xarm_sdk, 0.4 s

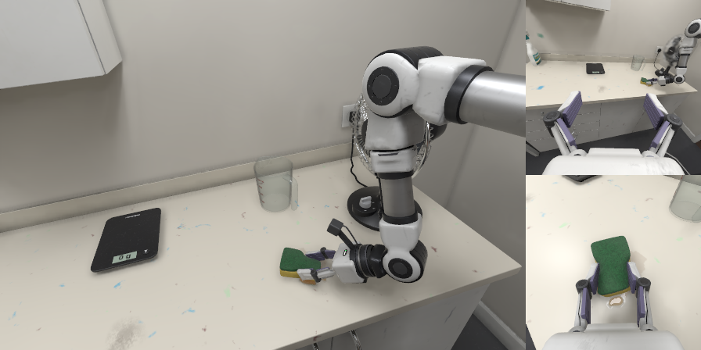R 519 -374 27, 85 3 -53, 3 -100 0, 44. L 546 281 338, 49 -86 -16, -86 -51 9, 96. Camera 364 29 562, 46 -71 -54, -86 -50 -8
right.set_servo_cartesian([519.1, -374.4, 26.5, 179.5, -58.1, 2.4])
right.set_gripper_position(392)
left.set_servo_cartesian([546.0, 280.9, 337.5, 149.8, -79.2, -29.6])
left.set_gripper_position(850)

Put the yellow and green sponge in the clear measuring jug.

right.set_servo_cartesian([506.5, -366.9, 26.1, 180.0, -57.9, 2.2])
right.set_gripper_position(380)
left.set_servo_cartesian([545.9, 282.3, 337.4, 150.0, -79.3, -29.8])
